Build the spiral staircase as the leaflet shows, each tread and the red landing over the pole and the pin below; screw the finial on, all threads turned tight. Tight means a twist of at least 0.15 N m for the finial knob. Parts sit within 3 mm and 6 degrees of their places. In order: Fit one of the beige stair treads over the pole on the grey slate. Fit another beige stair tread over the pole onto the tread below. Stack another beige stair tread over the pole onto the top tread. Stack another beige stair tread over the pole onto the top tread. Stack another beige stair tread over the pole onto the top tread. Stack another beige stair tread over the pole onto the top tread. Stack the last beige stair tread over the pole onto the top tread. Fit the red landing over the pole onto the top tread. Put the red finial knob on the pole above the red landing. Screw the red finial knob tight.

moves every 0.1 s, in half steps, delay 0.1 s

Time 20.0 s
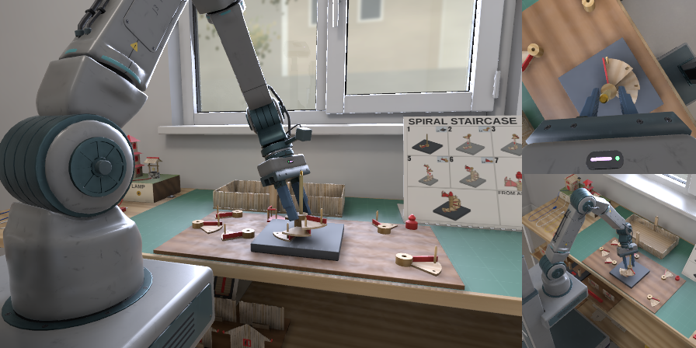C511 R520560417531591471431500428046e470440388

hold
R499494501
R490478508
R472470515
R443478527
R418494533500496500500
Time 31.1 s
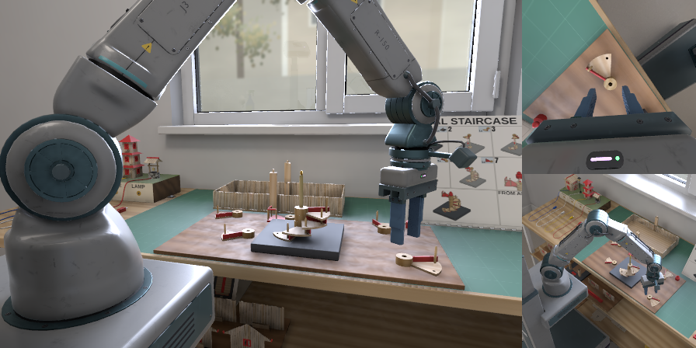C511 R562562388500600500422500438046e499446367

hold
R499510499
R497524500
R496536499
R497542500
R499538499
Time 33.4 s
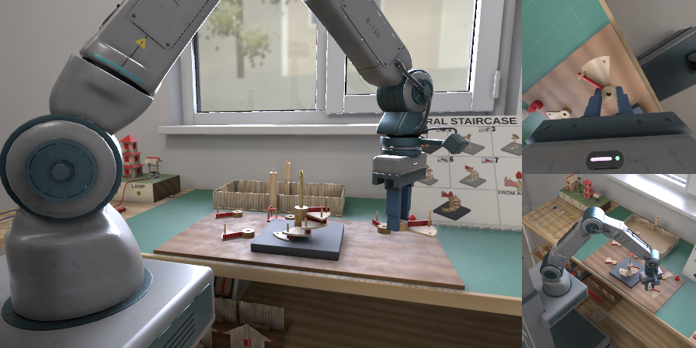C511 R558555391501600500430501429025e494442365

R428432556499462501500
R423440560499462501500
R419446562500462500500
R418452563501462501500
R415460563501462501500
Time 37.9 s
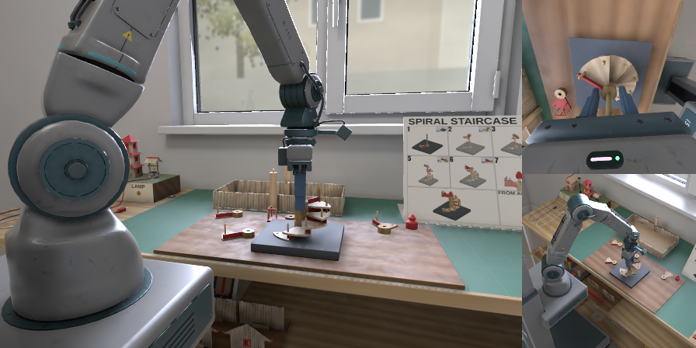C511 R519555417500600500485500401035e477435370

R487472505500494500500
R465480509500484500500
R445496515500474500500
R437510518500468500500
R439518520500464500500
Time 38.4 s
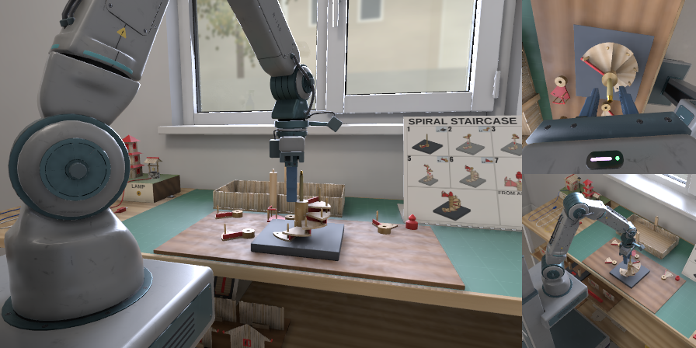C511 R513551419500600500495500400035e473433368

R440524518500464500500
R440528518500464500500
R444534517500466500500
R451536515500472500500
R461534510500484500500
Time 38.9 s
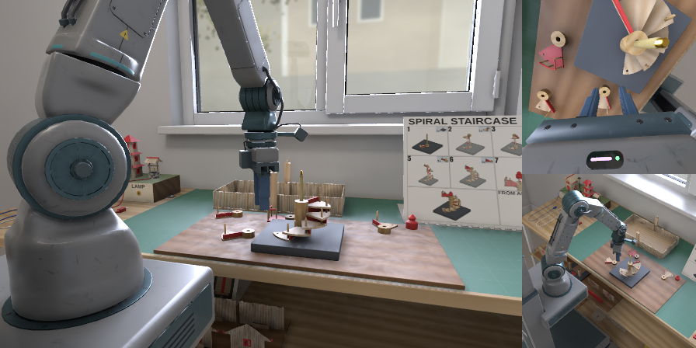C511 R498557423500600500526500403035e471433371

R473526508500492500500
R486512503
R496504502
hold
hold
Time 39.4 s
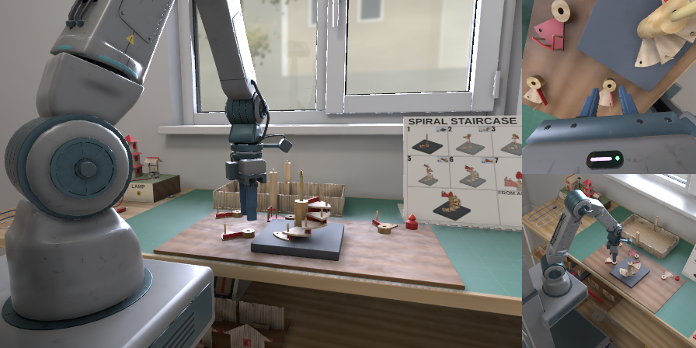C511 R492562425501600500534500406035e471434375

R500512500
R500526500
R500540500
R500542500
R499536499
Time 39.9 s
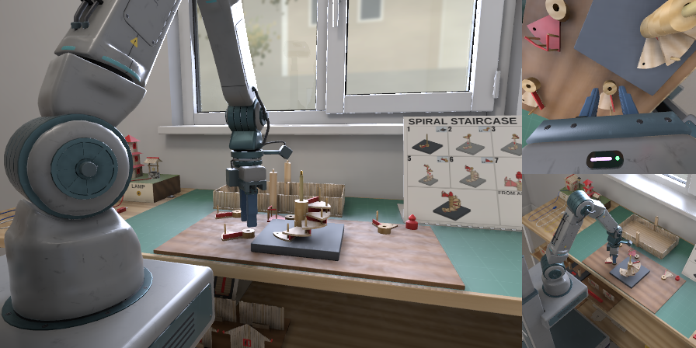C511 R492567425500600500534500406035e474436378

R500526500
R501514499
hold
hold
R500500500500500500479
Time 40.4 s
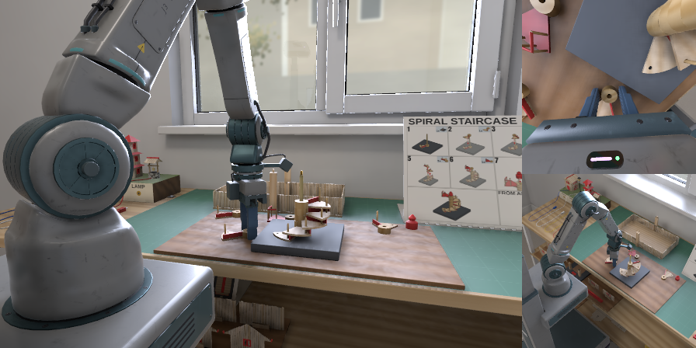C511 R492573425500600500534500406035e476439382

hold
hold
hold
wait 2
R500480500500502500500
R503462500500508500500
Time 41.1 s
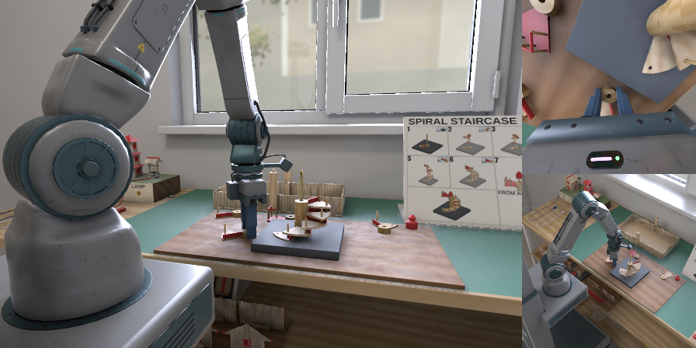C511 R492573425500600500533500406025e476439382

R507450498500528500500
R513450498500550500500
R518454498500562500500
R520458496500564500500
R520462496499566501500
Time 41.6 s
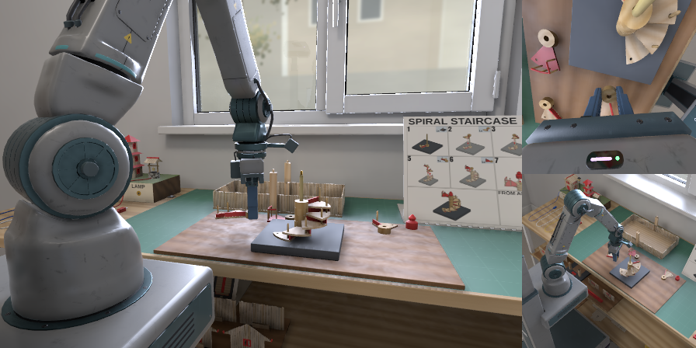C511 R495561424501600500498500400025e470434375

R518462498500566500500
R521464498500566500500
R521464498500564500500
R521464498500564500500
R520462496500566500500
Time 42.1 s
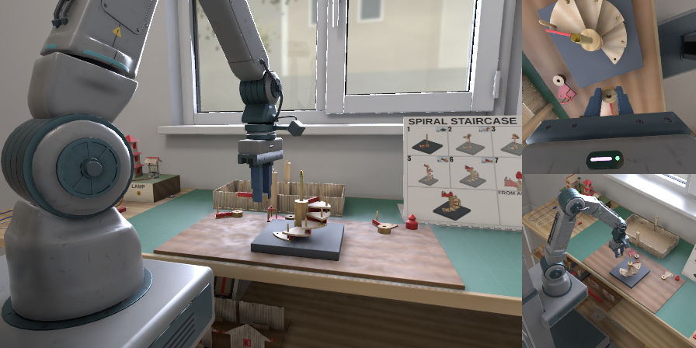C511 R500551424500600500443500418025e466431372

R520462496500566500500
R521464498500564500500
R521466498500564500500
R524464497500566500500
R524466497500566500500
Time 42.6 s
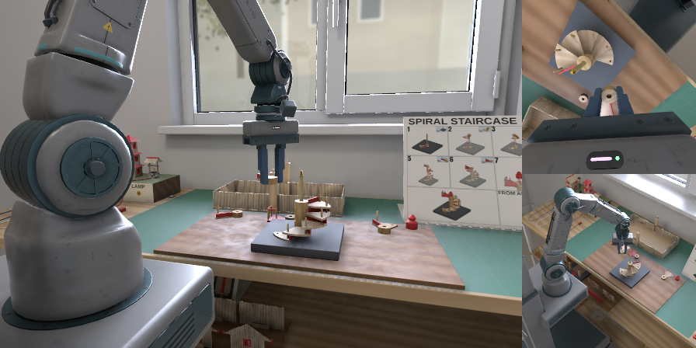C511 R505542423501600500407500463025e462430369

R525466496500564500500
R529468494500564500500
R534468496500560500500
R537476496501542501500
R538484494500524500500
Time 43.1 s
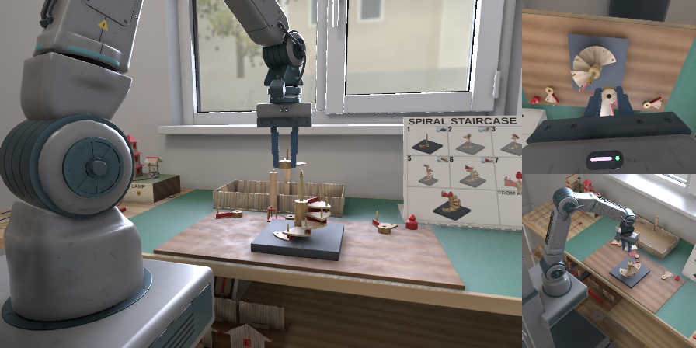C511 R513534422500600500401500517025e461429367

R527494495500512500500
R510498498
hold
hold
R504502493
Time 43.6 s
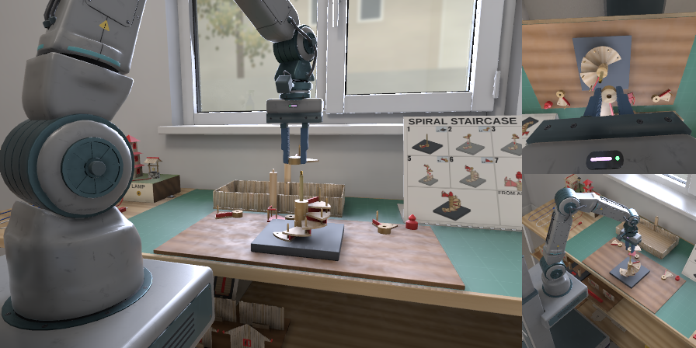C511 R517532421500600500403500524025e463430368

R508504485
R513504477
R514504475
R511512483
R505520491
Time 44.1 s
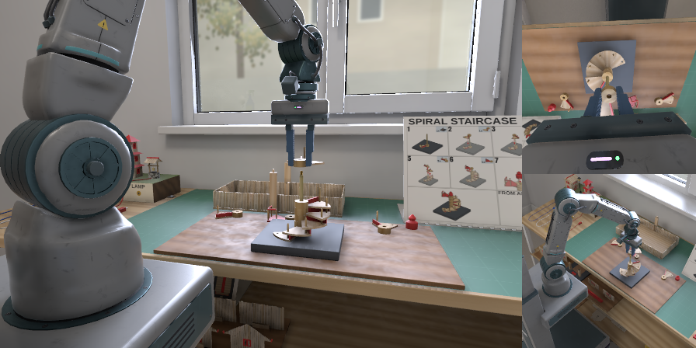C511 R519533417500600500403500524025e463430367

R501528499
R500530500
R500538500
R500542500
R501542501
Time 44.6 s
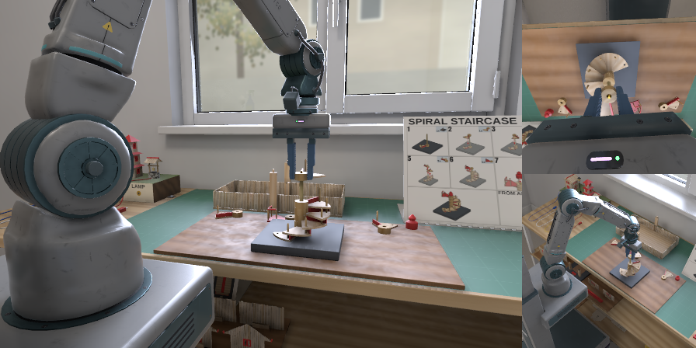C511 R520541416500600500403500524025e466431369

R500530500
R500524500
R500526500
R501526501
R500522503
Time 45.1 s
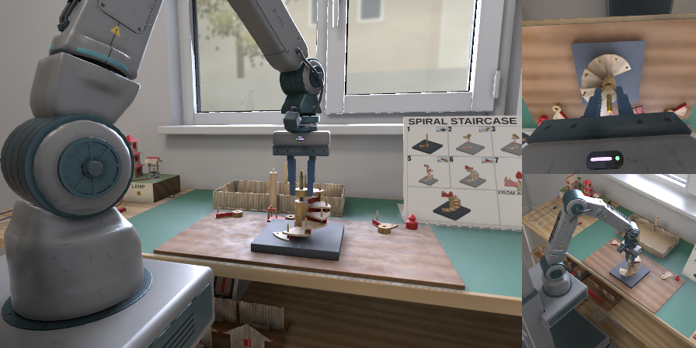C511 R520549416500600500403500524025e469433373

R501514501
hold
hold
R500500500
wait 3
R500500500500500500521
hold
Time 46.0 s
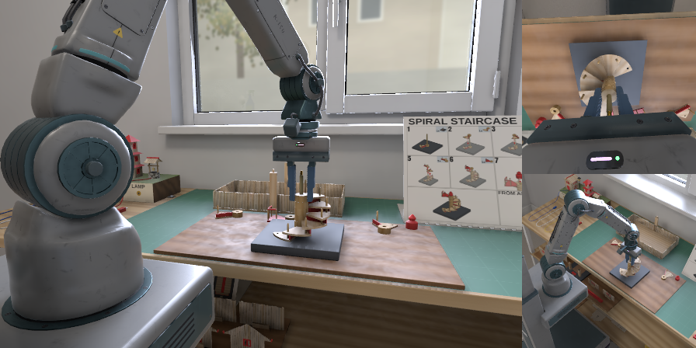C511 R520551416500600500403500524025e470434374

hold
hold
hold
R500486500
R500466500
R501434501
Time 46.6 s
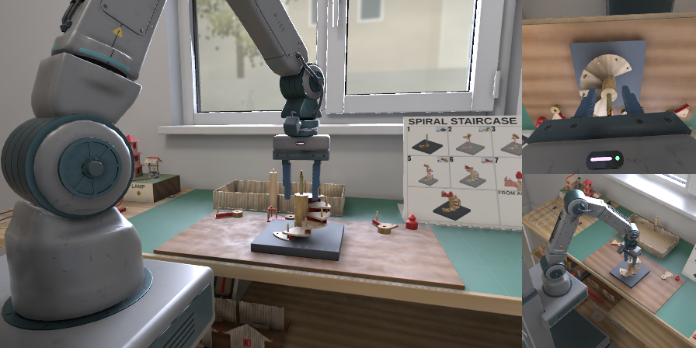C511 R520549417500600500403500524046e470433374

R506412503
R533420508500494500500
R566450514500490500500
R593494520499486501500
R602526522499484501500
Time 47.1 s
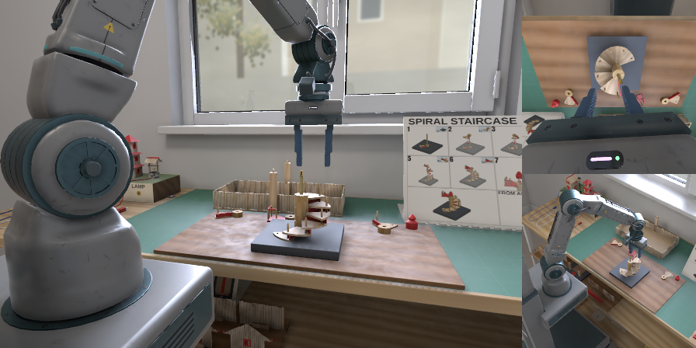C511 R528533419500600500402500520046e467431369

R602546522500484500500
R599554522501484499500
R593560523501484499500
R589568521501484499500
R580576519501486499500
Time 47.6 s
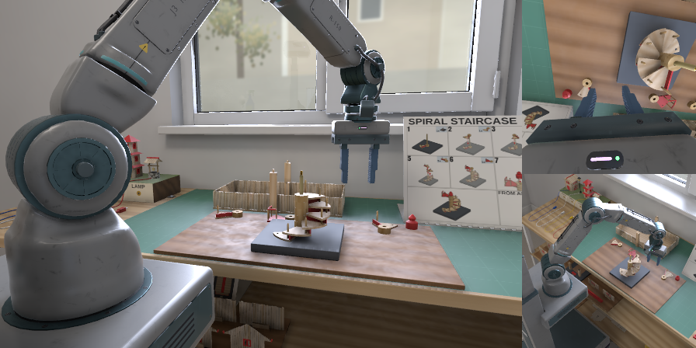C511 R553545425499600500400499505046e487444381

R572580517501486499500
R556570513
R537552510
R519528503
R506510503
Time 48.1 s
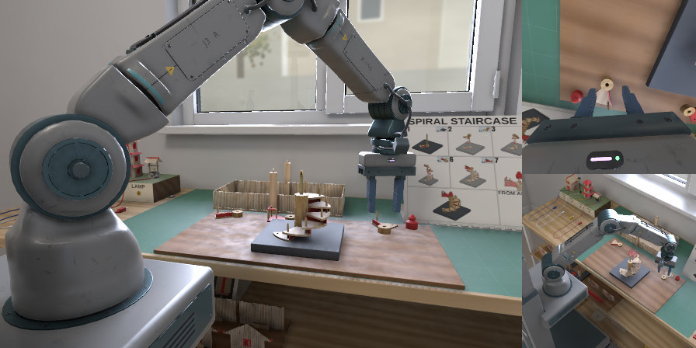C511 R568562428500600500400500498046e502459388

hold
R499500501500498500500
hold
hold
R501514499
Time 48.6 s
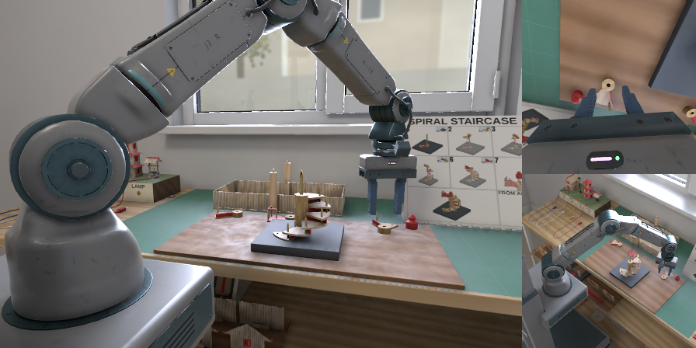C511 R568562428500600500400500497046e503461388

R501528499
R501540499
R501540499
R501536499
R500528500
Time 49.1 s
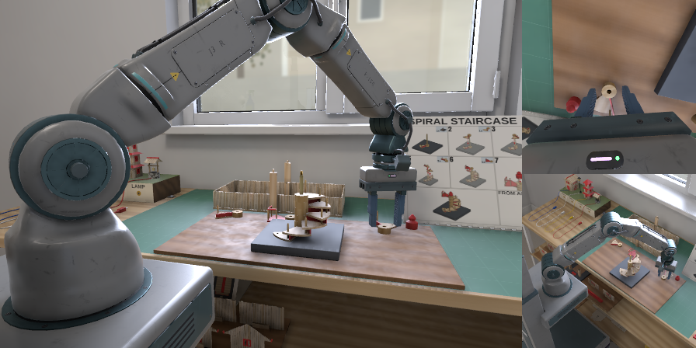C511 R568570428500600500400500497046e505464389

R500514500
R500506500
hold
R500500500500500500468
hold
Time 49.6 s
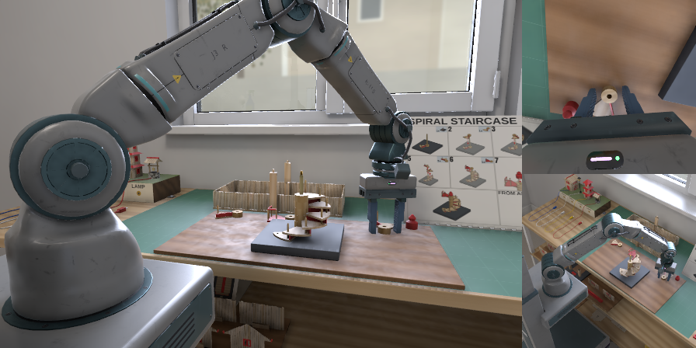C511 R568573428500600500400500497046e506466390

hold
hold
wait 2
R497482500
R492460500500498500500
R470434500500492500500
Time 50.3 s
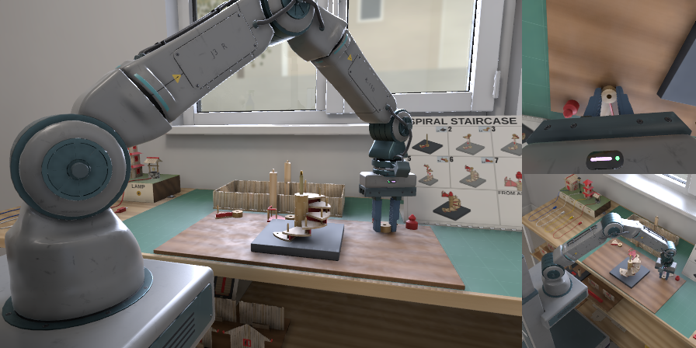C511 R568571428500600500400500497025e506465390

R448422498500486500500
R428416496500480500500
R419418497500476500500
R416422497499474501500
R414424497499474501500
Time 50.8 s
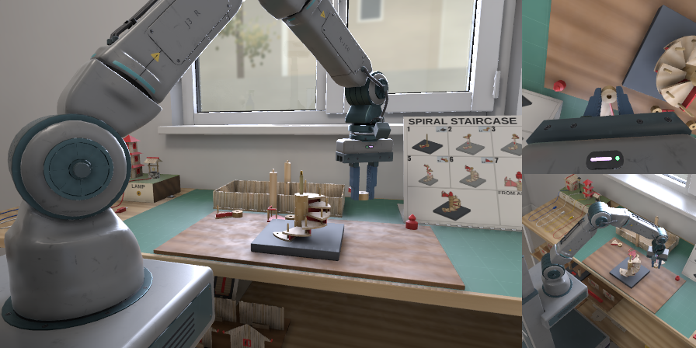C511 R553551427500600501402500481025e493449384

R411426497499474501500
R406430496500474500500
R404442496500476500500
R404456496499480501500
R421474495499488501500
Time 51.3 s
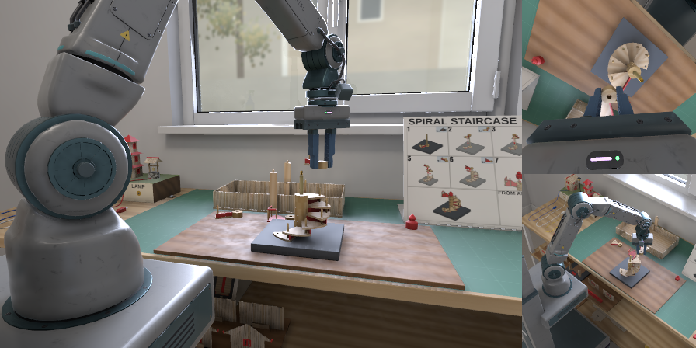C511 R529534426501600501408501460025e475435373

R443490497499494501500
R470498500
R489500501
hold
hold
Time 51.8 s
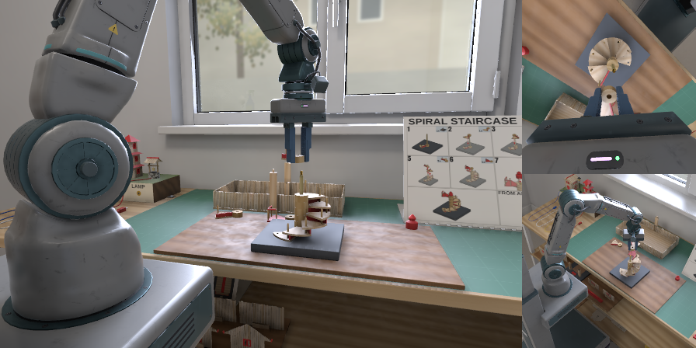C511 R519532426500600500410500456025e467431369

R504502487
R503502473
R505502456
R505504453
R504512469
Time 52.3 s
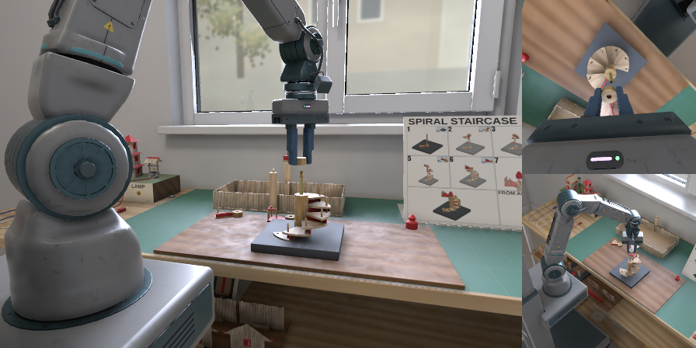C511 R520533419500600500410500456025e466430366

R501518487
R500524497
R500526500
R500528500
R501530501
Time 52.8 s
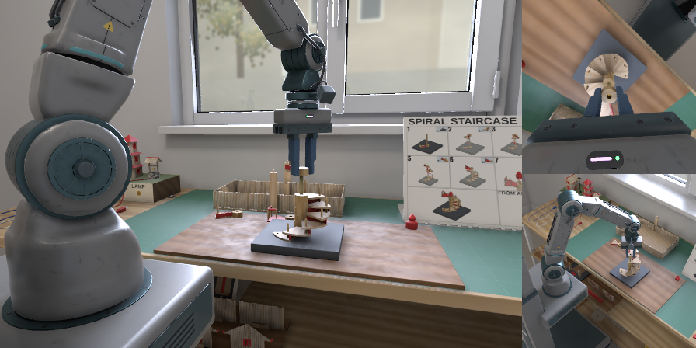C511 R520538416500600500410500456025e467430366

R500528500
R500526500
R500522500
R500522500
R500522500
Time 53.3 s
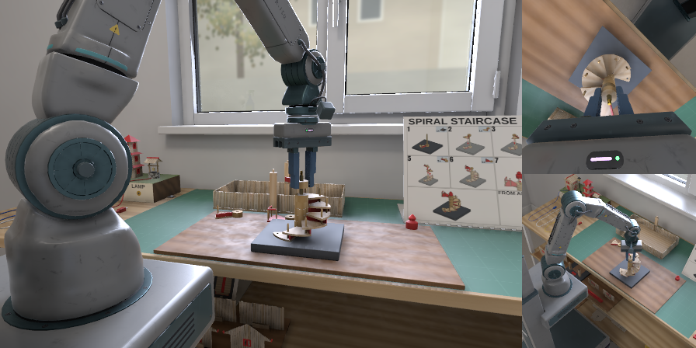C511 R520545416500600500410500456025e470432369

R500522500500498500500
hold
R500504500
hold
hold
R500502500500500500521
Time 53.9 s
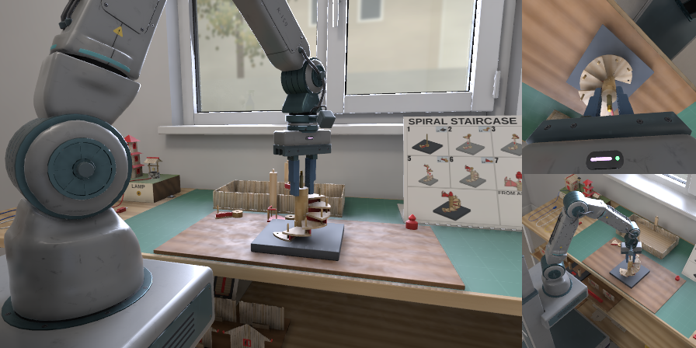C511 R520548416500600500410500456025e472433370

hold
hold
hold
R500490500
R500472500
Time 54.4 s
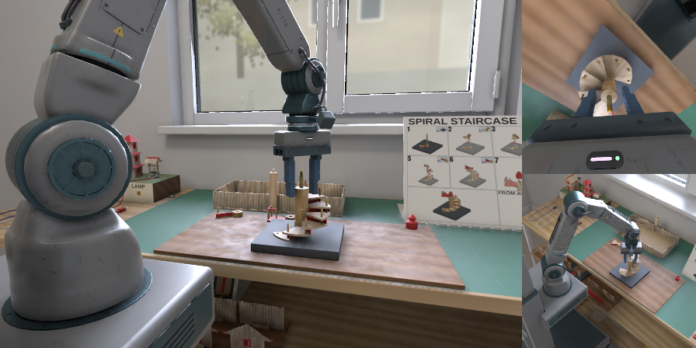C511 R520548416500600500410500456046e472433370

R489452512500498500500
R475442531500492500500
R457452556500484500500
R444476573500474500500
R436502585500470500500
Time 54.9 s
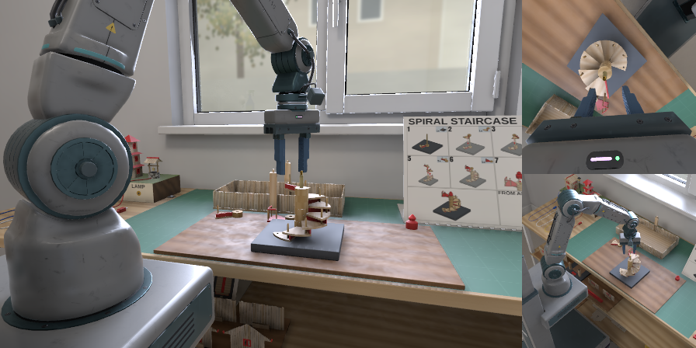C511 R514537424500600500414500449046e466431368

R433520585500468500500
R434534584500468500500
R438544579500468500500
R440554578500468500500
R442562572501468501500
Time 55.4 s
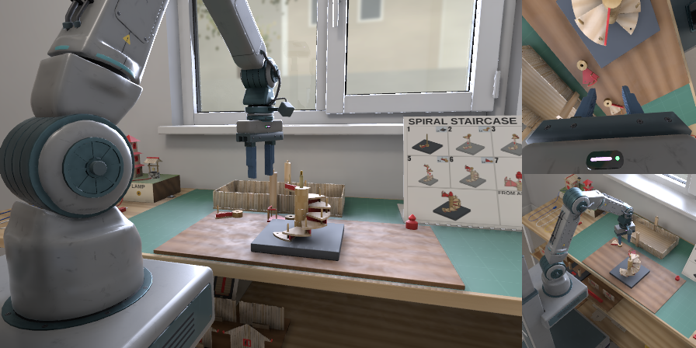C511 R497544445500600499432500427046e467434379

R445566569503470500500
R449566565501472499500
R456558557500480500500
R468546541501490501500
R481528524
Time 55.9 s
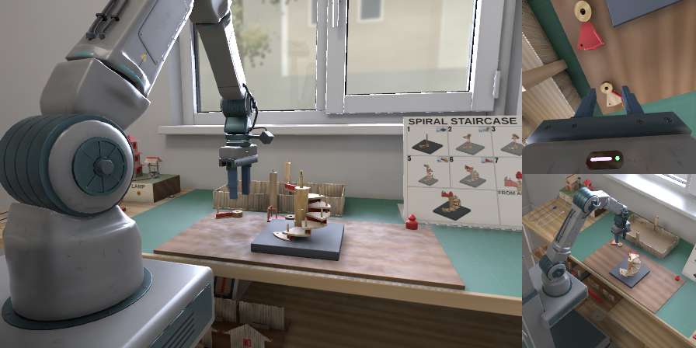C511 R484560461500600499450499413046e469444395

R492510509
hold
hold
hold
R501514501
R503528500
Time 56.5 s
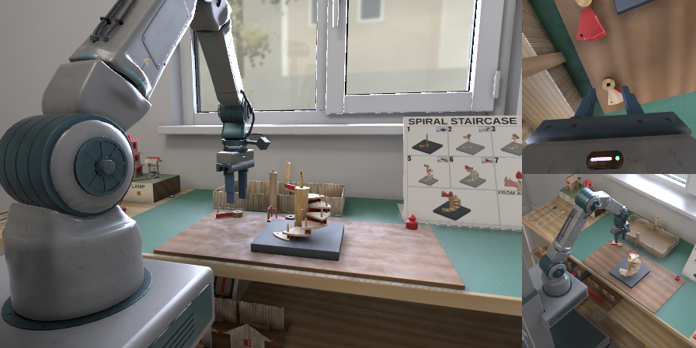C511 R483562463500600500451500413046e470446398

R503538500
R503540500
R503536500
R501528501
R500514500
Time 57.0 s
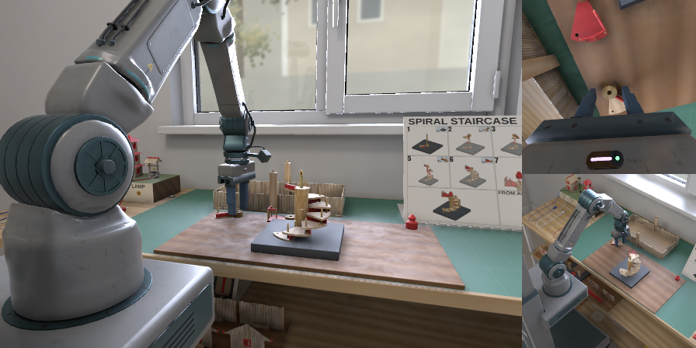C511 R484571463500600500451500413046e471450402

R500504500500498500500
hold
R500500500500500500468
hold
hold
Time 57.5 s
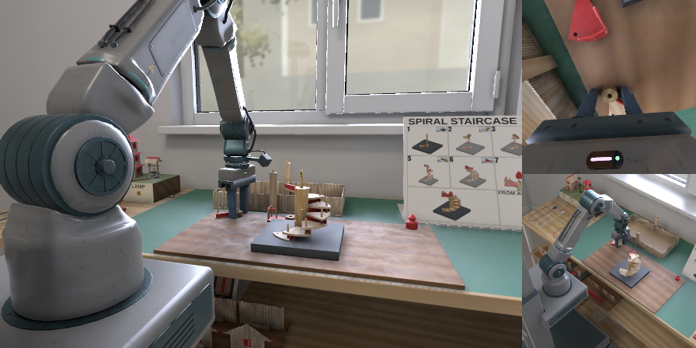C511 R484573463500600500451500413028e472451403

hold
hold
hold
R500482497
R503462494
R515438478500502500500
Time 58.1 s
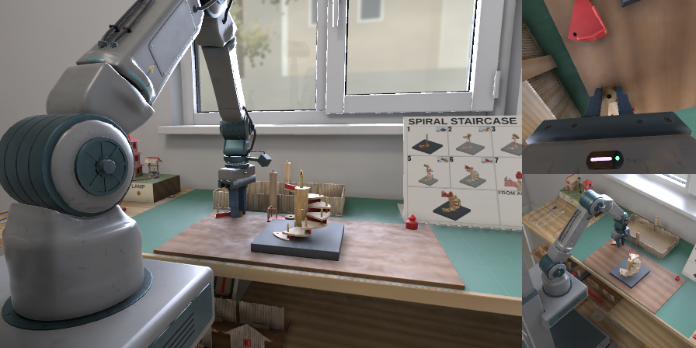C511 R484572463500600500451500413025e472450403

R528428461500506500500
R539424446500516500500
R540428442499528501500
R540434442499536501500
R543438441500538500500
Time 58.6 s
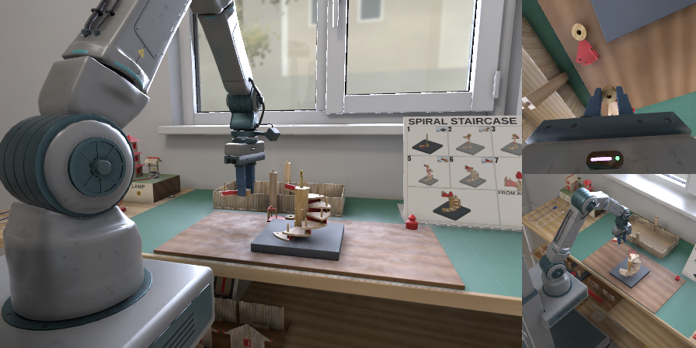C511 R490555453500600501442500419025e470440389

R543440441499538499500
R541442440497540500500
R544446440499540501500
R545450436500538500500
R548458433499536499500
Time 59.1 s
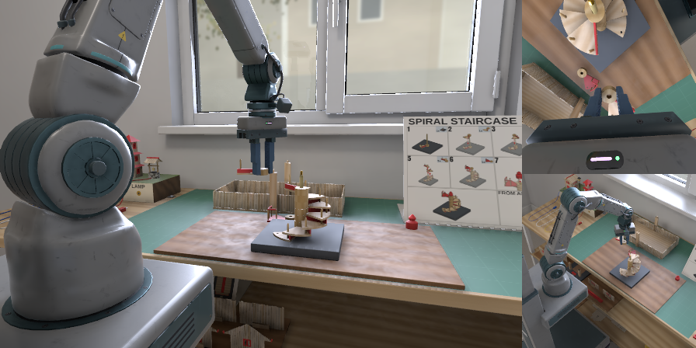C511 R501539438500600500417500444025e465432375

R546466431499532499500
R543480441500522500500
R532492456500510500500
R516500477
R505500491
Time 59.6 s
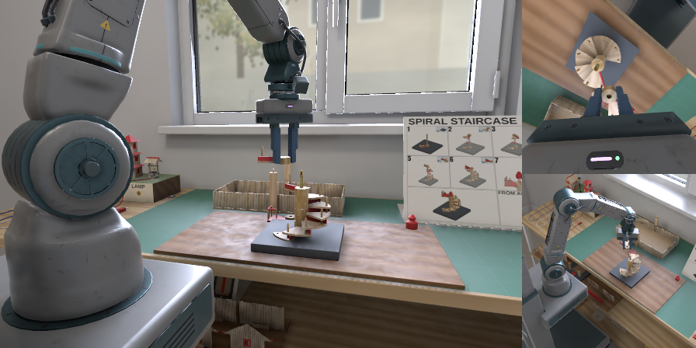C511 R512532423500600500407500464025e463429366

hold
hold
R510502492
R522502482
R534504472500502500500
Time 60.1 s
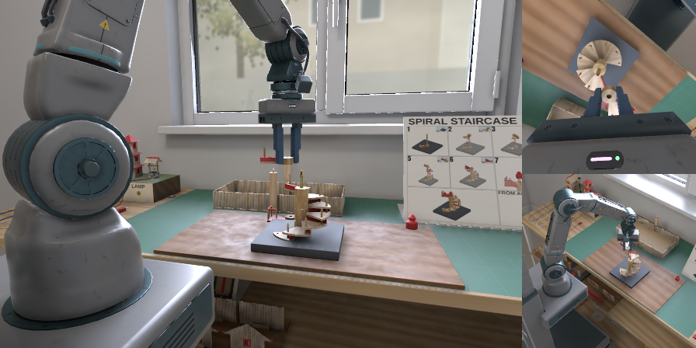C511 R513532422500600500407500464025e463429365

R537506469
R526512478
R511516491
R501522501
R499524501
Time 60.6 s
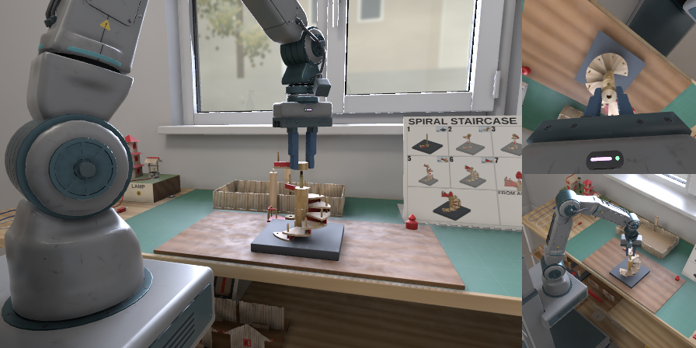C511 R520535416500600500406500465025e465430365

R500524500
R500520500
R500520500
R500522500
R500522500
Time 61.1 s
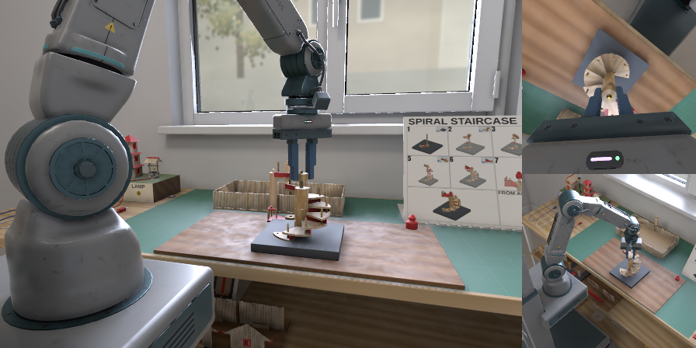C511 R520540416500600500406500465025e468431367

R499520501500498500500
hold
R500504500
R500502500
hold
R500502500500500500521
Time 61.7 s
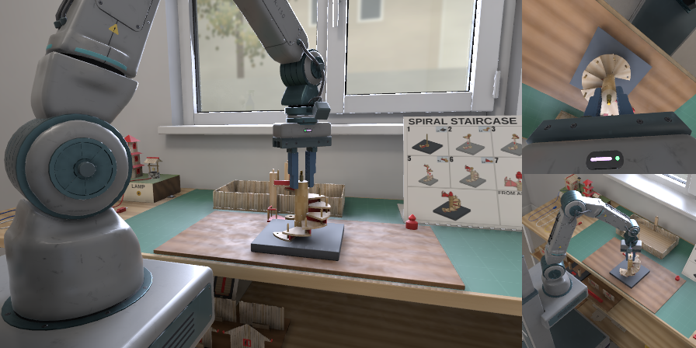C511 R520544416500600500407500464025e469432369

hold
hold
hold
R500496500
R500482500
R499466504
